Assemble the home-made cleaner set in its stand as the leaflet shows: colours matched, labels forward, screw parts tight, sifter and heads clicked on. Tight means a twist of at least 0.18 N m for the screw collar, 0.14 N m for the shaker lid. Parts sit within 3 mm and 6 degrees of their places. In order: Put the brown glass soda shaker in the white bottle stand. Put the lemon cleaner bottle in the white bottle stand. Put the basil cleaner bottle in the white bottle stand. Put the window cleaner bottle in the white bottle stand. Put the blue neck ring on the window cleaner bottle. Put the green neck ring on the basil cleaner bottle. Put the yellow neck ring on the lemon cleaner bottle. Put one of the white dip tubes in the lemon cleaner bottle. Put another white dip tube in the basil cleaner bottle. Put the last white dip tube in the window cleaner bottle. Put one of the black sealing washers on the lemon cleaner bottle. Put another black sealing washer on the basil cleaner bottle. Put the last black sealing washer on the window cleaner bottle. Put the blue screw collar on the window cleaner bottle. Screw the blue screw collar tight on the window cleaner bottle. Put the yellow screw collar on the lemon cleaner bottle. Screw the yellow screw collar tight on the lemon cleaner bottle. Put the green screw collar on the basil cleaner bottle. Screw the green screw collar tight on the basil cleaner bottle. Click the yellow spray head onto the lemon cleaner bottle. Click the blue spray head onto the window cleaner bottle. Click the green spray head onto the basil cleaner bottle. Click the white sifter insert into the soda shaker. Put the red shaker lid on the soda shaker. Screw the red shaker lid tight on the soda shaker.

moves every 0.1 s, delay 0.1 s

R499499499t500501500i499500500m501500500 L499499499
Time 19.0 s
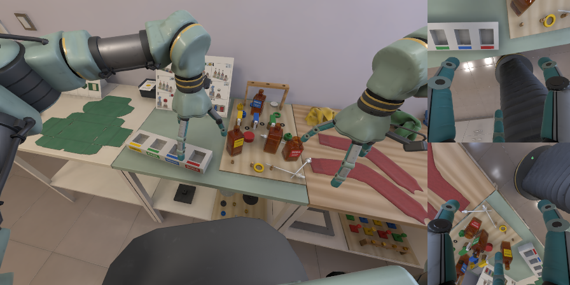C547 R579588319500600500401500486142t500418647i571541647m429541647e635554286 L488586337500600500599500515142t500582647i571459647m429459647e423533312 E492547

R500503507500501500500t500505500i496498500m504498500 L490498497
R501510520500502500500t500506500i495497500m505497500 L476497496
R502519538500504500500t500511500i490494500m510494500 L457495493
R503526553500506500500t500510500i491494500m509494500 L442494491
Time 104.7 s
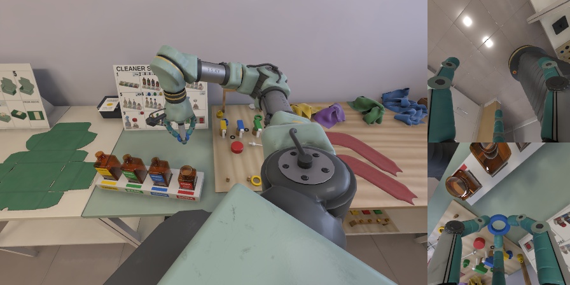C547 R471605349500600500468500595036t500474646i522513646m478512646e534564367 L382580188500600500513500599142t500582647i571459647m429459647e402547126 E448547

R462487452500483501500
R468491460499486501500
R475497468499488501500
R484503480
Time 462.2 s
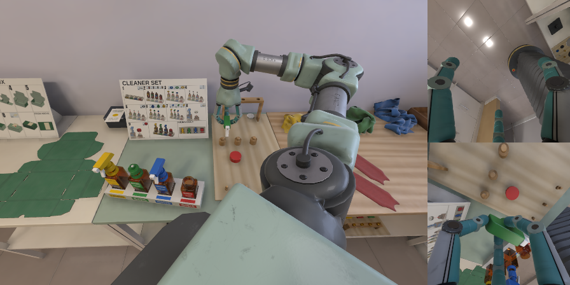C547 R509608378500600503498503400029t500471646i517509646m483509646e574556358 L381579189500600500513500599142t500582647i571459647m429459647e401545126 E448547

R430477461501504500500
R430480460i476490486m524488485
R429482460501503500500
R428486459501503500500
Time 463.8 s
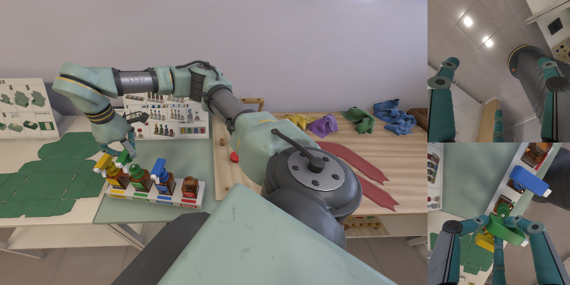C547 R433609335501600506486506401029t500472646i517509646m483509646e496563360 L382580188500600500513500599142t500582647i571459647m429459647e403546126 E448547

R502509500
hold
hold
Ri475491486m525489485
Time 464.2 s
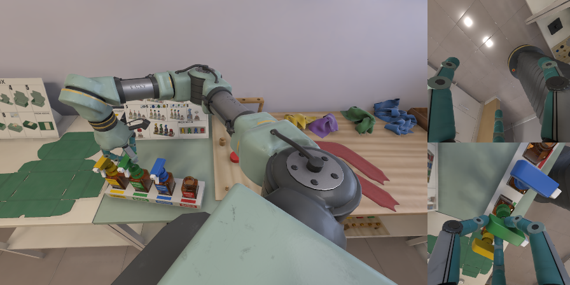C547 R432612335501600506486506401029t500472646i517509646m483509646e496563360 L382579188500600500513500599142t500582647i571459647m429459647e402546126 E448547

hold
hold
hold
hold
R503499501
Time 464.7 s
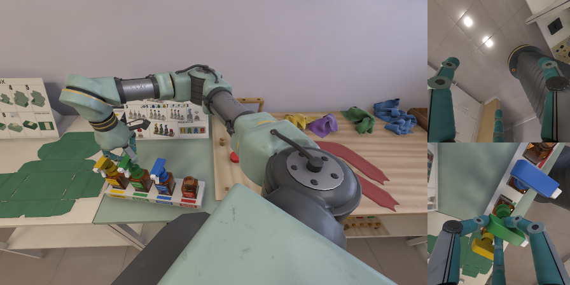C547 R432612335501600506486506401029t500472646i517510646m483510646e496563360 L382579188500600500513500599142t500582647i571459647m429459647e402545126 E448547

hold
hold
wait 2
R502500501
R502502501500501500500m526490485
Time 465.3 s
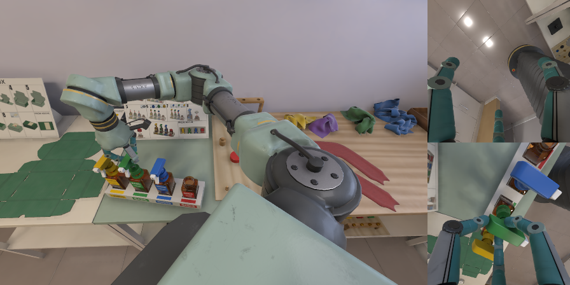C547 R433612336501600506486506401029t500472646i517510646m483510646e496563360 L382579188500600500513500599142t500582647i571459647m429459647e402545126 E448547

R502505502
R502505502
hold
R502501501
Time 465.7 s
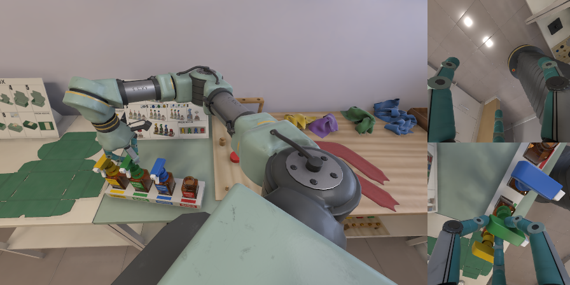C547 R433614336501600506485506401029t500473646i517510646m483510646e497564360 L382579188500600500513500599142t500582647i571459647m429459647e402545126 E448547

hold
hold
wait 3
R501500500499501500500
R500502499
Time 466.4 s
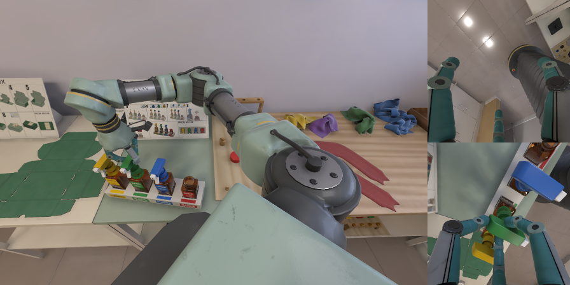C547 R433614336501600506485506401029t500473646i517510646m483510646e497564360 L382579188500600500513500599142t500582647i571459647m429459647e402545126 E448547

R500505499
R500506499
R501507500t500515494i474491485
R501507500
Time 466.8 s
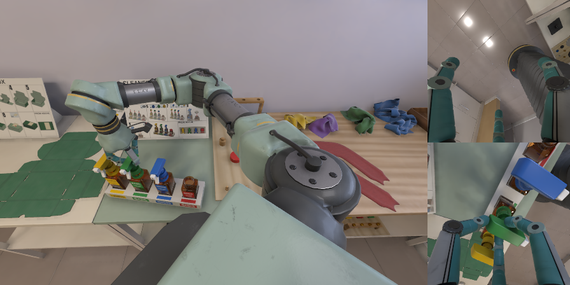C547 R433616336501600505484505401029t500472646i517510646m483510646e497566360 L382579188500600500513500599142t500582647i571459647m429459647e402545126 E448547

R502507500i475492486m526490485
R501498500
hold
hold
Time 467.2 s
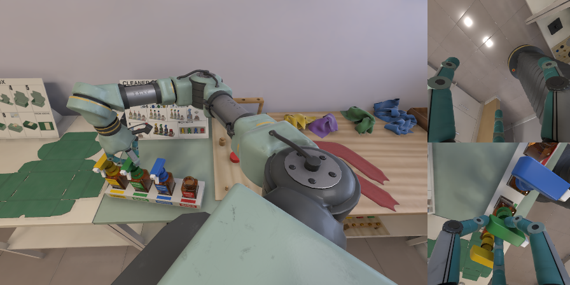C547 R432617336501600505485505401029t500473646i517510646m483510646e496566360 L382579188500600500513500599142t500582647i571459647m429459647e402545126 E448547

Ri474491485
hold
hold
R503498500
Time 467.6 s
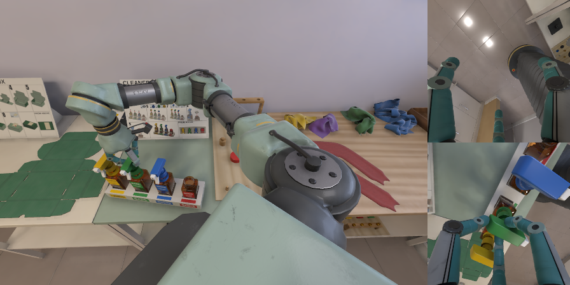C547 R433616336501600505485505401029t500473646i517510646m483510646e497566360 L382579188500600500513500599142t500582647i571459647m429459647e402546126 E448547

R502501500
R502504501
R501506501
R502509501t500514494i474492486
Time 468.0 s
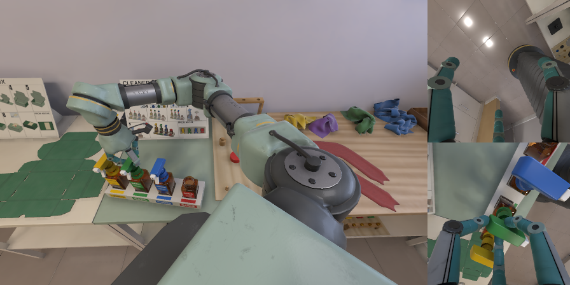C547 R433617336501600505484506401029t500473646i517510646m483510646e497566360 L382579188500600500513500599142t500582647i571459647m429459647e402546126 E448547

R502510500
hold
R501507500
hold
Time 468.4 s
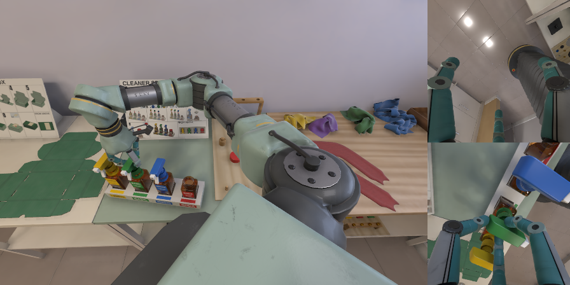C547 R432618336501600505484505401029t500473645i517510646m484510646e497567360 L382579189500600500513500599142t500582647i571459647m429459647e402545126 E448547

hold
hold
R501499500500500500500
hold
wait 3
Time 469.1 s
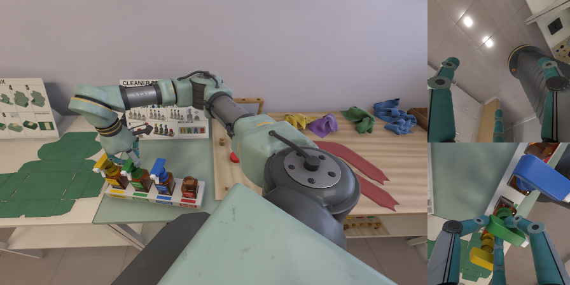C547 R432618336501600505484505401029t500473645i517510646m483510646e497567360 L382579188500600500513500599142t500582647i571459647m429459647e402545126 E448547

hold
R502499500
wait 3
Rt500509497i483494492m518493491
Rt500502499i496499498m505498498
Rt500499500i501500500m499500500
Rt500498500i501501500m498501500
Rt500497500i502502500m497502500
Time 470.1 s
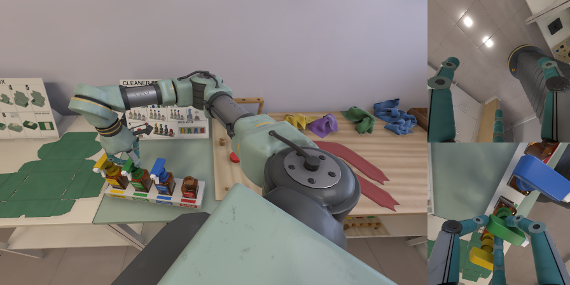C547 R433618336501600505484505401033t500471646i519511646m482511647e497567360 L382579188500600500513500599142t500582647i571459647m429459647e402545126 E448547

R501499500t500495500i505504500m494504500
Rt500489500i514509500m486508500
Rt500492501i515509500
Rt500497501i509505500
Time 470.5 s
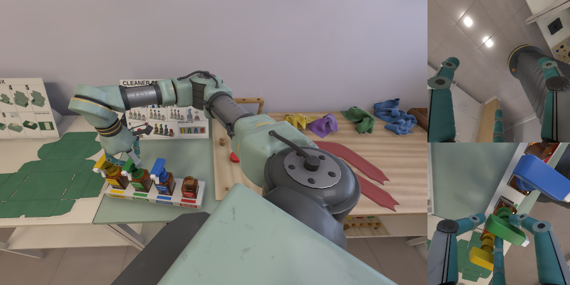C547 R433618336501600505484505401056t500461646i530518646m471517647e497567360 L382579188500600500513500599142t500582647i571459647m429459647e402545126 E448547

hold
R502495500i499499500
R503483501500499500500
R509472506501494498500t500496500i503501500m497502500
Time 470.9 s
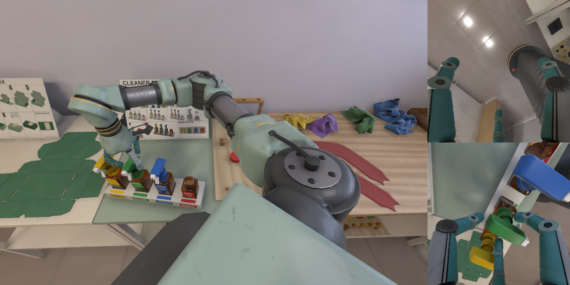C547 R433617336501600505485505401060t500462647i533519646m467519646e497566360 L382579188500600500513500599142t500582647i571459647m429459647e402545126 E448547

R523469518501481492500i503502500
R539476531502466486500t500495500i505503500m495502500
R552490543500454480500t500494500i505503500m495503500
R559503550498448477500i505503500m495503500
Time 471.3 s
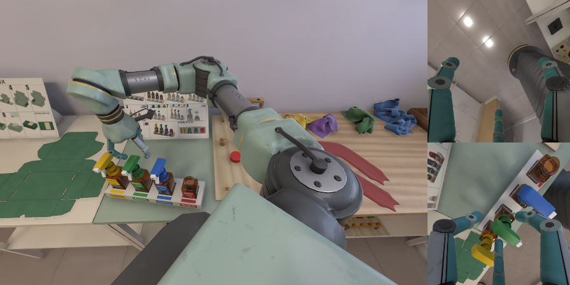C547 R442609344511599509514507401071t500457647i537521646m463521646e502555363 L382579188500600500513500599142t500582647i571459647m429459647e402546126 E448547

R563511553495445475500t500493500i507504500m493504500
R564515554493445474500i505503500m496502500
R564515554490445472500t500492500i507504500m493504500
R564516553487446471500t500495500i504502500m496502500
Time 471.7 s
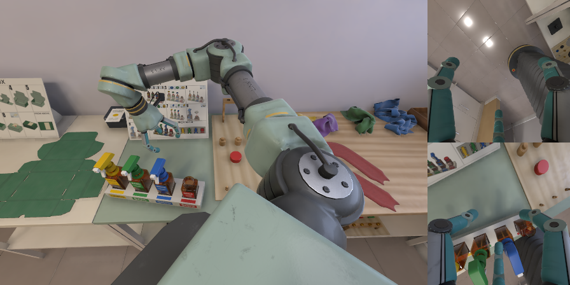C547 R462613361531594515567490427085t500449647i544525646m457525647e512546365 L382579188500600500513500599142t500582647i571459647m429459647e402545126 E448547

R564515553484447470500t500491500i508505500m492505500
R564516553481448469500t500496500i504503500m495503500
R564516553478450469500t500491500i508505500m491505500
R564516553476452468500t500496500i504502500m496502500
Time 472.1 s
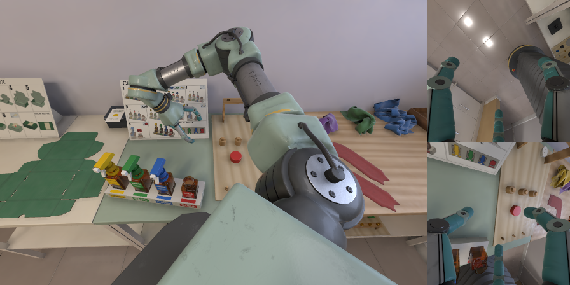C547 R482619379550584522586454479102t500441647i551530647m449529647e518541366 L382579188500600500513500599142t500582647i571459647m429459647e402545126 E448547

R564516554474454467500t500490500i509505500m492505500e507502501
R564515554471456466500t500497500i503502500m497502500e506513503
R564516553469458465500t500489500i509505500m491505500e507518503
R565516553467461464500t500498500i502501500m498501500e504522503
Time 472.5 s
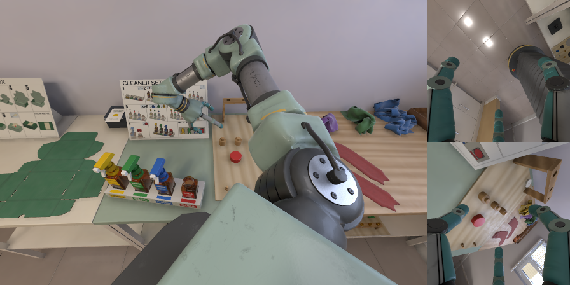C547 R503624396567569528560428535118t500433647i558534647m442533647e521544367 L382579188500600500513500599142t500582647i571459647m429459647e402546126 E448547

R565517553465463464500t500491500i509505500m491505500e502527503
R565517552464467464500t500498500i503501500m497502500e504531502
R564518550466472467500t500493500i509505500m491505500e507535502 Le499498501
R564520545470477472500t500497500i502501500m498501500e510536501
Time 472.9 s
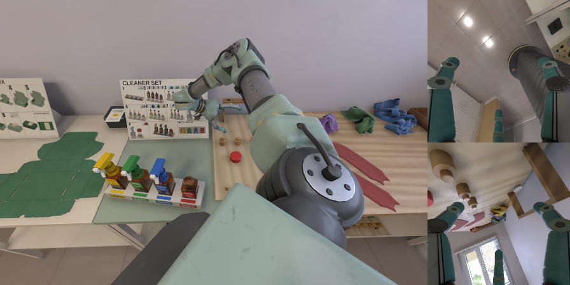C547 R523629413579552532511436576135t500425647i565538647m435538647e523552367 L382579188500600500513500599142t500582647i571459647m429459647e402545126 E448547

R563522539477484479500t500493500i505503500m495503500e515536500
R560523533485489486500e516534500
R557524527492494493500
R553524522496497497500
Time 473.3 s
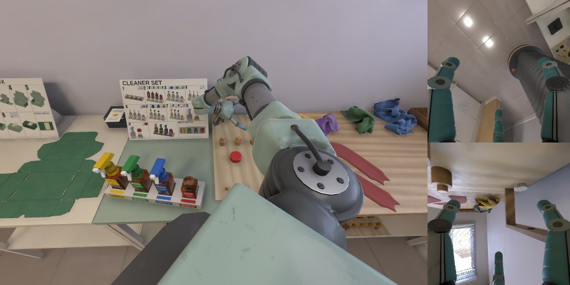C547 R542636425584542534488453588142t500418647i571540647m429541647e528563367 L382579188500600500513500599142t500582647i571459647m429459647e402545126 E448547

R547521518
R539518514
R529513510
R520508507
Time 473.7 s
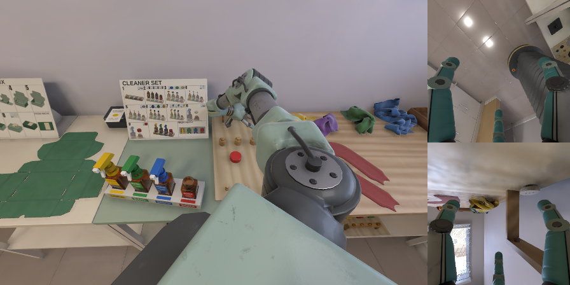C547 R555643431584542534487455588142t500418647i571541647m429541647e532570366 L382579188500600500513500599142t500582647i571459647m429459647e402545126 E448547

R512504503
hold
hold
hold
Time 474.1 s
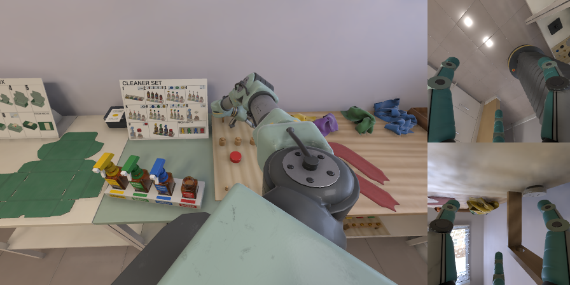C547 R558644432584542534487455588142t500418647i571541647m429541647e534571366 L382579188500600500513500599142t500582647i571459647m429459647e402545126 E448547

hold
hold
hold
R499498499
R499498498
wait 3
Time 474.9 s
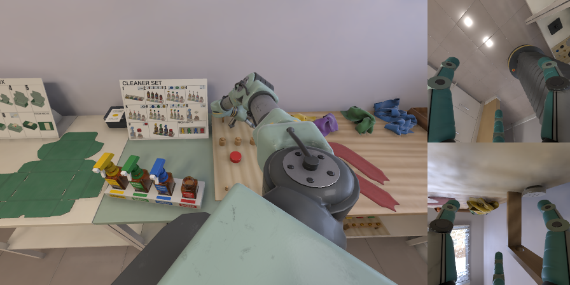C547 R558644432584542534487455588142t500418647i571541647m429541647e533571366 L382579188500600500513500599142t500582647i571459647m429459647e402545126 E448547

R508501501
R514503504
R521505506
R522505506
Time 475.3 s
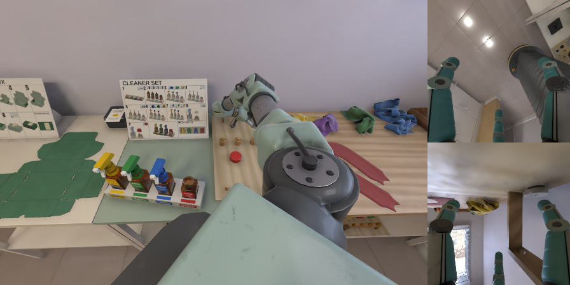C547 R561645433584542534487455588142t500418647i571541647m429541647e534573366 L382579188500600500513500599142t500582647i571459647m429459647e402545126 E448547

R518507505
R513508503
R507507501
hold
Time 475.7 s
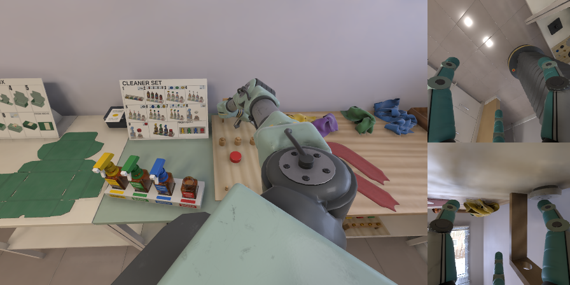C547 R566648435584542534487455588142t500418647i571541647m429541647e535576365 L382579188500600500513500599142t500582647i571459647m429459647e402545126 E448547

hold
R502499498
R503499493499500503500
R506499486498500505500
